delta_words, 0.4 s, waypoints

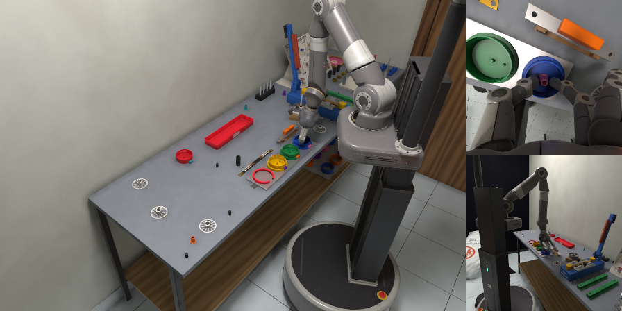R 350 1094 1514, -8 99 13, 36 -9 93, 19, tips 0 -22 176, 30 119 162, 0 20 178, -30 119 162. Base. Camera 1949, 0 62 78, 100 0 0

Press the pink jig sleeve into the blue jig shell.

R up 21 away 1 tipnear 1 tipright 3 open 1t500500500i500506495m500500500r500505496 B500500500
